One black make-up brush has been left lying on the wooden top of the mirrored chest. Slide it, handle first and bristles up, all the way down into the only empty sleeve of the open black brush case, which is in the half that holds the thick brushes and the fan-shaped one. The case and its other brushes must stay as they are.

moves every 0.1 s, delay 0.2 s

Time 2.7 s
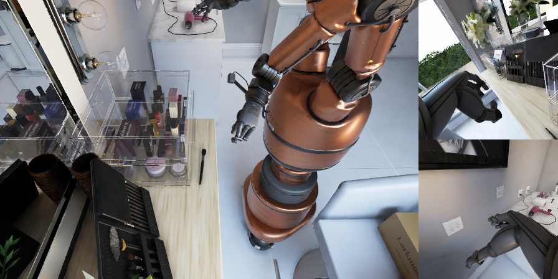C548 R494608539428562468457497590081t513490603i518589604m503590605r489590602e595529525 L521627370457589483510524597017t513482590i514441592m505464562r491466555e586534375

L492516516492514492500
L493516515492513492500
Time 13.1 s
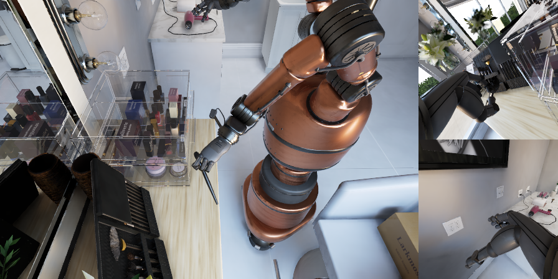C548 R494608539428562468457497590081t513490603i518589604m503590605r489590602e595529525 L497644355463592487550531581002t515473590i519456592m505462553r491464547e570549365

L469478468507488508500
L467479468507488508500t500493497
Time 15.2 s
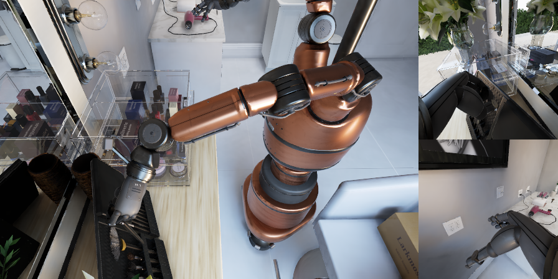C548 R494608539428562468457497590081t513490603i518589604m503590605r489590602e594529525 L449630312435575487483502598000t515467590i516459591m505462553r491464547e548583365

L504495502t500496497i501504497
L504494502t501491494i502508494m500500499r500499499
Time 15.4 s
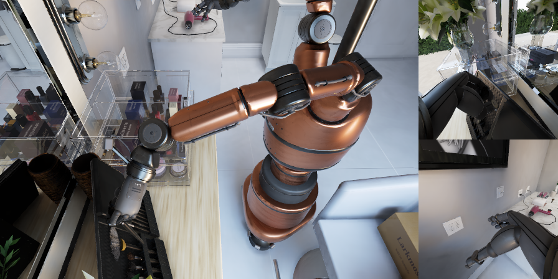C548 R494608539428562468457497590081t513490603i518589604m503590605r489590602e594529525 L449630312435575487483502598000t515467590i516459591m505462553r491464547e548582365

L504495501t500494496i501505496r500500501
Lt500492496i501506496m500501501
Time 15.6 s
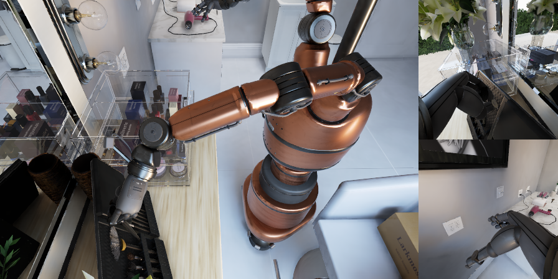C548 R494608539428562468457497590081t513490603i518589604m503590605r489590602e594529525 L449629313435575487483502599000t515467590i516459591m505461551r491463545e549581365

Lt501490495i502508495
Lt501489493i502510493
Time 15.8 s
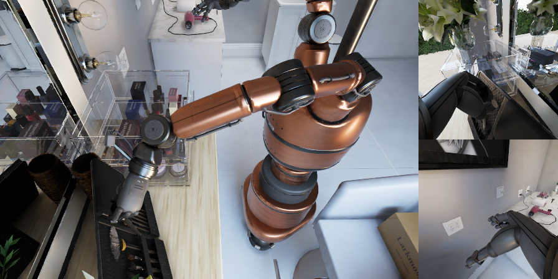C548 R494608539428562468457497590081t513490603i518589604m503590605r489590602e594529525 L450628313435575487483502598000t515467590i517459591m505461551r491463546e549579364

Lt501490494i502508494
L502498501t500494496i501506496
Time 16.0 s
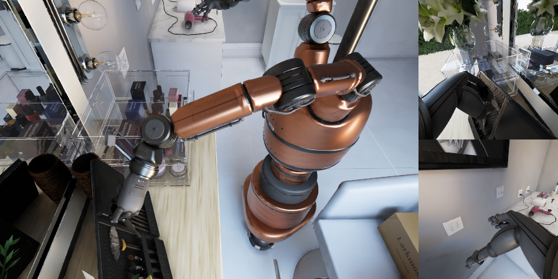C548 R494608539428562468457497590081t513490603i518589604m503590605r489590602e594529525 L450627313435575487483502598000t515467590i516459591m505462552r491463546e550579364

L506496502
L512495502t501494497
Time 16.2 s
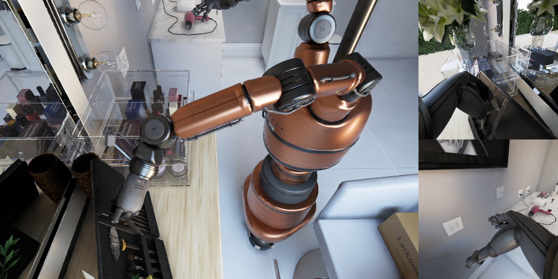C548 R494608539428562468457497590081t513490603i518589604m503590605r489590602e594529525 L450628313435575487483502598000t515467590i516459591m505462552r491463546e549579364

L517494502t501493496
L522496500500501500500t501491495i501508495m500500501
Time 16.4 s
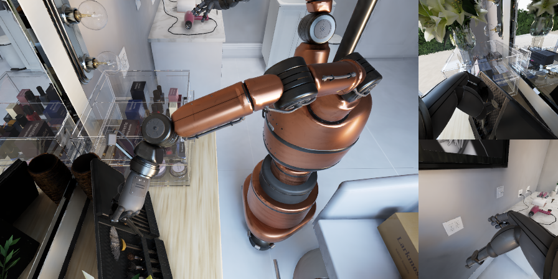C548 R494608539428562468457497590081t513490603i518589604m503590605r489590602e594529525 L451627314435575487483502599000t515467590i517459591m505462552r491463546e550577364

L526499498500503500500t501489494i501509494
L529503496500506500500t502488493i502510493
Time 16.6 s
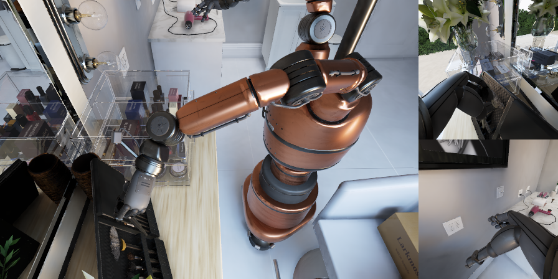C548 R494608539428562468457497590081t513490603i518589604m503590605r489590602e594529525 L455626314435575487483502598000t515467590i517459591m505462552r491463546e553572363

L528506494500508500500t502490494i502509494
L527509492501509500500t502491495i502508495
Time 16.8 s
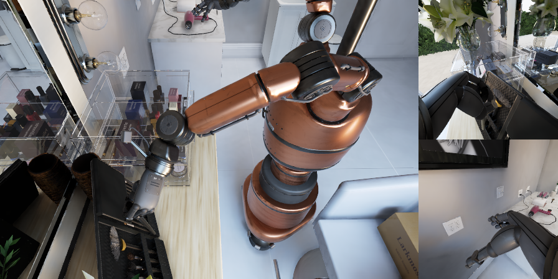C548 R494608539428562468457497590081t513490603i518589604m503590605r489590602e594529525 L460626314435575488485502599000t514467590i517459591m505462552r491463546e558567361

L526512492501509500500t502490494i502509494
L525514492500509500500
